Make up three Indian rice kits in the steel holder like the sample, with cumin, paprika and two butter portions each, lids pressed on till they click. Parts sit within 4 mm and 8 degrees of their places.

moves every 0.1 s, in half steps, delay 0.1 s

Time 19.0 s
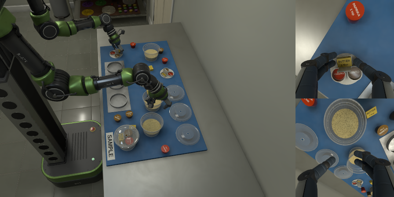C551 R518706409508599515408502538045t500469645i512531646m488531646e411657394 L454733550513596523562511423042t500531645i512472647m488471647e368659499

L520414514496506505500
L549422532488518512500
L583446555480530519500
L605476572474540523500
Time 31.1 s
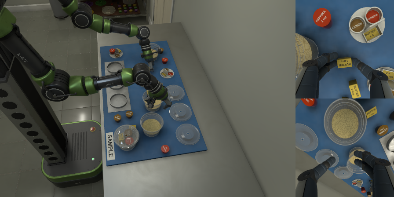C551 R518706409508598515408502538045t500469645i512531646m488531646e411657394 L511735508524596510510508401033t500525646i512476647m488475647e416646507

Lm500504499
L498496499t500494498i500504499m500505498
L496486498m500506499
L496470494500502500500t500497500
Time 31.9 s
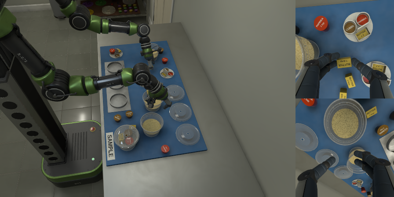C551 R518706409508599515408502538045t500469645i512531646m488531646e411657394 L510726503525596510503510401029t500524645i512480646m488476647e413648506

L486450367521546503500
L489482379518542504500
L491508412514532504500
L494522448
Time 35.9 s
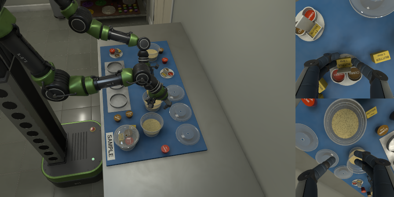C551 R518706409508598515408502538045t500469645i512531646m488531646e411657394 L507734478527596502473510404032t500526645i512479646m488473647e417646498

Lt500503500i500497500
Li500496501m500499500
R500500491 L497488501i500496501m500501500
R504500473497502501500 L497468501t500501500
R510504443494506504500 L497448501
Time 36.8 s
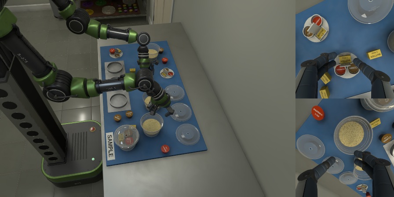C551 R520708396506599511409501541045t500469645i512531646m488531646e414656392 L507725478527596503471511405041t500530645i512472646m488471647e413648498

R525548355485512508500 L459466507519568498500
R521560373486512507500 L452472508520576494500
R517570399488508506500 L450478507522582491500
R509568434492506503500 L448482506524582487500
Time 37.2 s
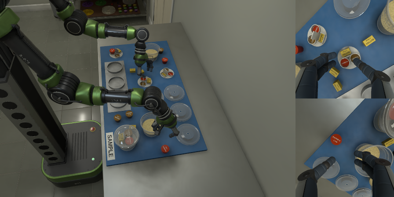C551 R524715372501600503412500548045t500468645i512531646m488531646e422653388 L502719479529596502442519421041t500530645i512472646m488471647e410650497

R503554466 L450482507525582485500
R500536487 L447484508526580483500
R497520496 L447486508528578482500
L447486508530578483500
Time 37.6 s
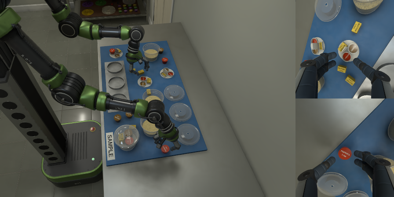C551 R526725364500600500413500550045t500468645i512531646m488531646e427651385 L494716480537593499416534458041t500530645i512472646m488471647e402654497

R497502501 L449488509533578482500
L450488507534578485500
L450488507537578487500
L450488507538576489500
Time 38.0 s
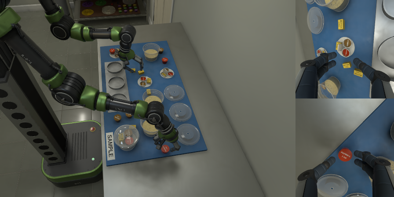C551 R526727364500600500413500550045t500468645i512531646m488531646e427651385 L486714481546589497411546504041t500530645i512472646m488471647e391657496

L450488507540576490500
L450490507541576493500
L449490509541576497500
L449490509541576502500
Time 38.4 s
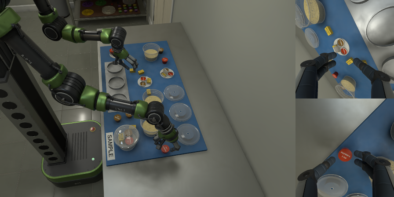C551 R526727364500600500413500550045t500468645i512531646m488531646e427651385 L478712482549587495425545550041t500530645i512472646m488471647e380659497

L450490507540576504500
L453490506539576507500
L455490507540576510500
L456492508536572513500
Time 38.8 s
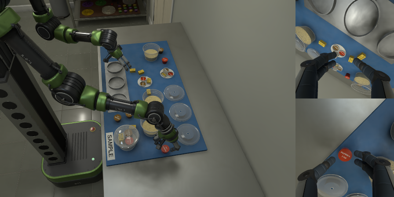C551 R526727364500600500413500550045t500468645i512531646m488531646e427651385 L471711483546589495454529584041t500530645i512472646m488471647e371659499

L461492508530564512500
L469494505523550511500
L476496504517538510500
L483496503512526508500
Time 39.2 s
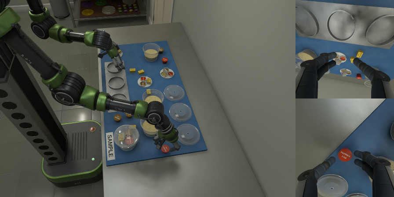C551 R526727364500600500413500550045t500468645i512531646m488531646e427651385 L464710484538593495487510599041t500530645i512472646m488471647e365659501

hold
hold
hold
hold
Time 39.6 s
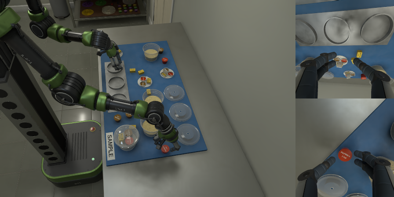C551 R526727364500600500413500550045t500468645i512531646m488531646e427651385 L463709485534594496499504600041t500530645i512472646m488471647e364659502

hold
hold
hold
R498498504
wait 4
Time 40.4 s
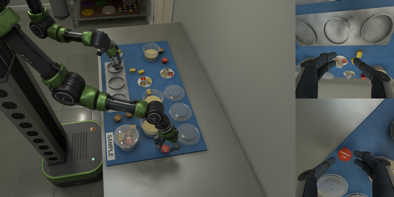C551 R526727364500600500413500550045t500468645i512531646m488531646e427651385 L462709485534594496498504600041t500530645i512472646m488471647e364659502

R497510501 Lt500502500i500498500m500498500
R497524501
R497532501 Li500498500
R497530501
R497524501
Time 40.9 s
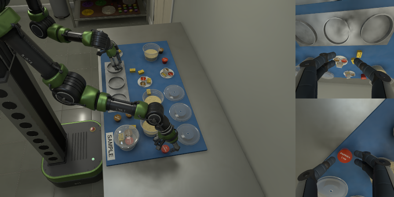C551 R526730364500600500413500550045t500468645i512531646m488531646e428650385 L462709485534594496498504600044t500531645i512470646m488470647e364659502

R497516501
hold
hold
hold
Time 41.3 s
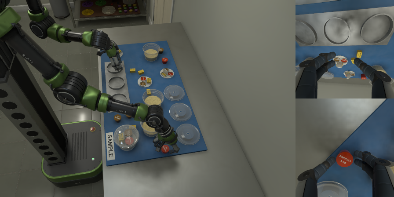C551 R526733364500600500413500550045t500468645i512531646m488531646e429650385 L462709485534594496498504600045t500531645i512470646m488470647e364659502

hold
Rt500507500i500492500m500492500
Rt500501500i500499500m500499500
Rt500505500i500496500m500496500
Rt500504500i500496500m500496500
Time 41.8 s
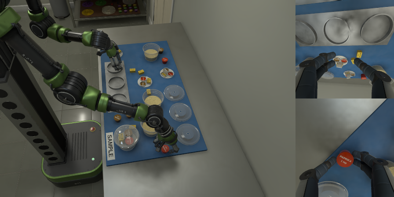C551 R526733364500600500413500550038t500472645i512527646m488527646e429650385 L462709485534594496498504600045t500531645i512470646m488470647e364659502

hold
Rt500501500i500495500m500496500
Rt500501500i500499500m500499500
Rt500505499i500497499m500497499
Rt500509498i500495499m500495499
Ri500494498
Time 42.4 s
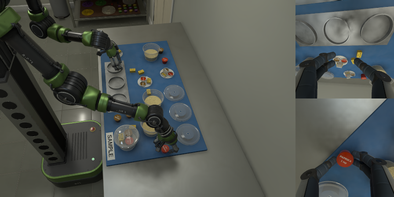C551 R526733364500600500413500550034t500474645i512525647m488524647e429650385 L462709485534594496498504600045t500531645i512470646m488470647e364659502

Rt500509497i500493498m500493498
R497496501
R497484501t500508498 L496498500502506501500
R496464503 L490498502505514503500
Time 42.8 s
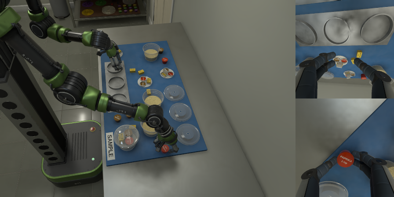C551 R526733364500600500413500550032t500475645i512525646m488524646e429650385 L462709485534594496498504600045t500531645i512470646m488470647e364659502

R495432515500498500500 L481496502510530507500
R490398535500494500500 L470494503516550512500
R484380567500486500500 L462492506521566517500
R475380599500478500500 L456492508522576519500
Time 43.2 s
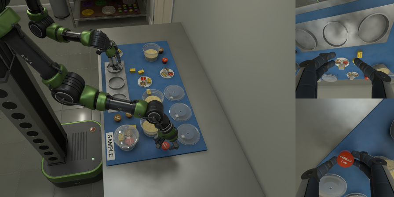C551 R525725366500600500413500549032t500475645i512524646m488524646e426651386 L460709485530595496512500599045t500531645i512470646m488470647e362659503

R468400629500472500500 L455490507522580519500
R463422648500468500500 L455492507519582520500
R460446660502466501500 L455492507517584521500
R459464666502464501500 L455492507512584521500
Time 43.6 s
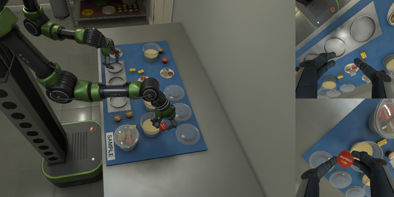C551 R521708384501600499407501537032t500475645i512524646m488524646e418655391 L453708486518598498553492584045t500531645i512470646m488470647e354658506

R458478668501464503500 L457492506510580520500
R460490669501464503500 L462492506508572517500
R457500670502464501500 L470494503505558513500
R459506671502462501500 L477496502502542510500
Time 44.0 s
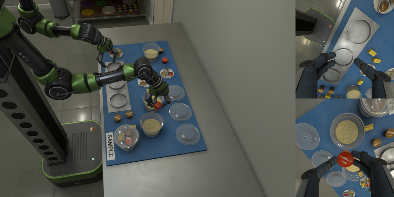C551 R515703411500600499402500518032t500475645i512524646m488524646e413656396 L446707487505600499585496552045t500531645i512470646m488469647e347657508

R459514671502462501500 L486496502501526507500
R460518669502462501500
R459526666502464501500 L496498500
R459530666503464499500
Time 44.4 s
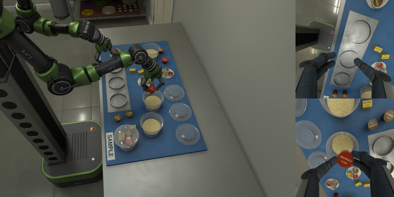C551 R509705438500600499400500497032t500475645i512524646m488524646e413655402 L443706487500600499594500535045t500531645i512470646m488469647e345656508

R460536665503464499500
R458544664501464498500
R461548652500468500500
R465554634502472501500
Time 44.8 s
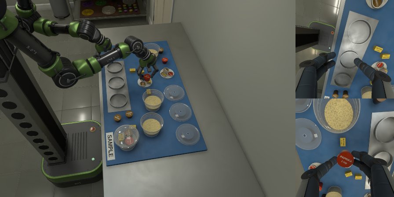C551 R503711465500600499403500477032t500475645i512524646m488524646e415653411 L443706487500600500594500535045t500531645i512470646m488469647e345656508

R474550601502478501500
R482544560
R491532529503492499500
R496520509
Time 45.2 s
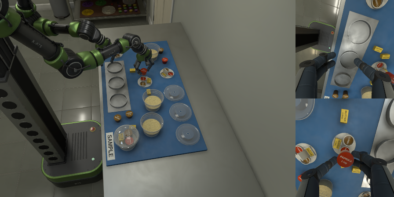C551 R498719484500600499407499464032t500475645i512524646m488524646e419649420 L443706487500600499594500535045t500531645i512470646m488469647e345656508

hold
R499504497
hold
hold
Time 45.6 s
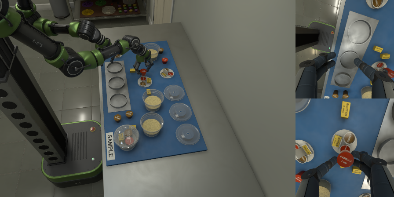C551 R498722485500600500407500462032t500475645i512524646m488524646e419649421 L443706487500600499594500535045t500531645i512470646m488469647e345656508

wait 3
R497498496 L497500496
R498500495 L498500495
hold
hold
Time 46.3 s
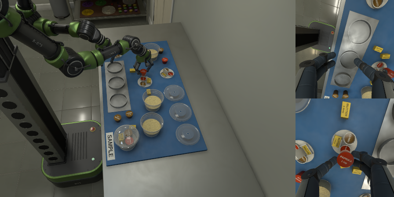C551 R498722485500600500407500462032t500475645i512524646m488524646e419649420 L443707487500600499594500535045t500531645i512470646m488469647e345656508

hold
hold
R498512499
R498526499
R498538499
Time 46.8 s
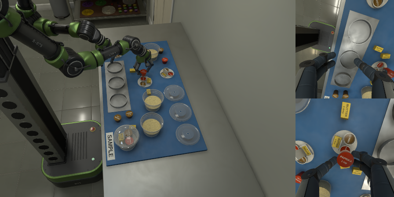C551 R498723485500600500407500462032t500475645i512524646m488524646e419649420 L443707487500600499594500535045t500531645i512470646m488469647e345656508

R496542498
R497540496
R499534497
R498524499500500500500
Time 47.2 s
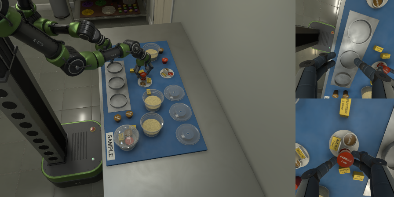C551 R498729485500600500407500462032t500475645i512524646m488524646e421648422 L443707487500600499594500535045t500531645i512470646m488469647e345656508

R498516499
hold
hold
hold
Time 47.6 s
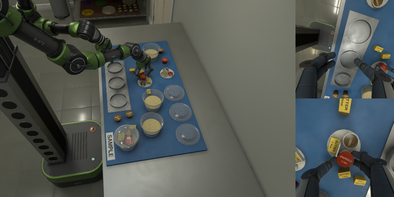C551 R498733485500600500407500462032t500475645i512524646m488524646e422647423 L443707487500600499594500535045t500531645i512470646m488469647e345656508

hold
Rt500505499i500496499m500496499
Rt500501500i500499500m500499500
Rt500499500i500501500m500501500
Rt500498500i500502500m500502500
Rt500498500i500503500m500503500
Rt500498500
hold
Rm500501500
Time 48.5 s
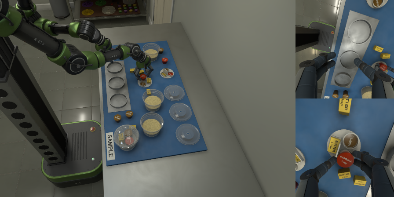C551 R498733485500600500407500462039t500472645i512528647m488528646e422647423 L443707487500600499594500535045t500531645i512470646m488469647e345656508

R499492497t500499500
R499472497
R497450496
R494432488500502500500
R485426471500506500500
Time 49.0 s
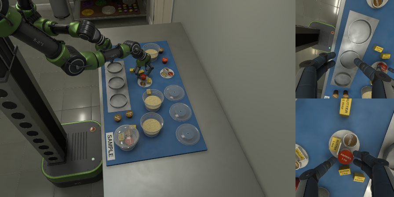C551 R498728485500600500407500462040t500471645i512528647m488528647e421648422 L443707487500600499594500535045t500531645i512470646m488469647e345656508

R467434429500514500500
R449450387500522500500
R436466355500530500500
R428478340500534500500
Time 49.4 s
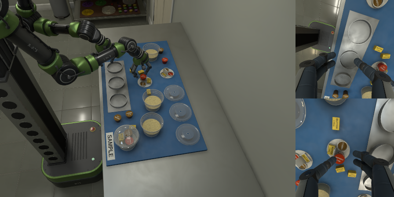C551 R493718473500600500405500470040t500471645i512528647m488528647e413653413 L443707487500600499594500535045t500531645i512470646m488469647e345656508

R426488334497536501500
R425498332497536501500
R426504334497534501500
R426510334498534499500
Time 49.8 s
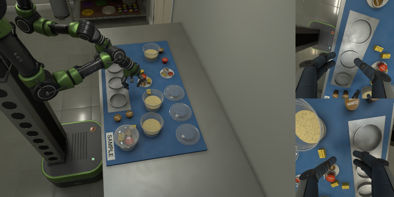C551 R482717447500600500401500489040t500471645i512528647m488528647e396659397 L443707487500600499594500535045t500531645i512470646m488469647e345656508

R425516336498534499500
R428522340500534500500
R433532356500530500500
R446538381498526499500
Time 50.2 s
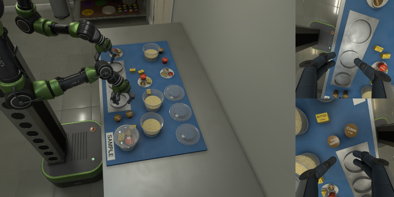C551 R470719421500600501400500508040t500471645i512528647m488528647e377659385 L443707487500600499594500535045t500531645i512470646m488469647e345656508

R463538423
R479534459497510501500
R492524483
R496516494
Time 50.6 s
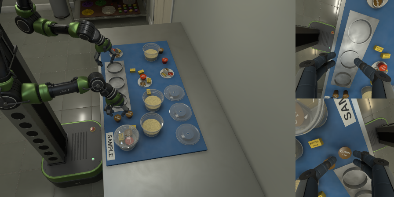C551 R464725408500600500401500517040t500471645i512528647m488528647e366657384 L443707487500600499594500535045t500531645i512470646m488469647e345656508

hold
hold
hold
hold
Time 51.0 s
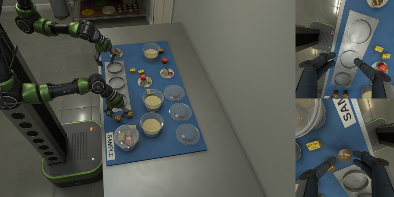C551 R464727408500600499402500518040t500471645i512528647m488528647e366657384 L443707487500600499594500535045t500531645i512470646m488469647e345656508

hold
R499500502
hold
R499500502
R499500502
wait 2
R500512500t500498500i500502500m500502500
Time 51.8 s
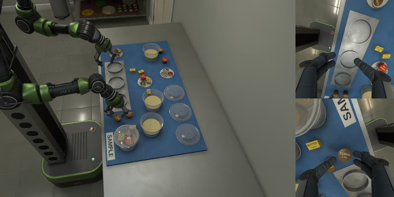C551 R464727408500600499402500518040t500471645i512528647m488528647e367657384 L443707487500600499594500535045t500531645i512470646m488469647e345656508

R500524500501500498500i500503500m500503500
R500532500t500498500
R498530499
R498524499
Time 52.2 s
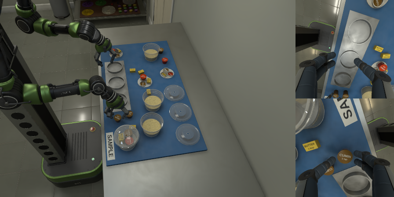C551 R465731408500600500402500518044t500469645i512530647m488530647e367657384 L443707487500600499594500535045t500531645i512470646m488469647e345656508

R498516499
hold
hold
hold
